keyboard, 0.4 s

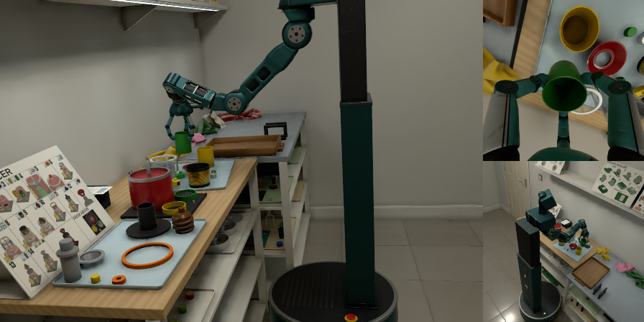R -284 394 1933, -6 100 2, -22 0 -97, 61, tips 0 -37 152, 35 20 152, -34 20 152. Base. Camera 1320, -2 26 96, 100 9 0

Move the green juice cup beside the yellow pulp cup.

> d53 r4 s70 i1 q20 x14
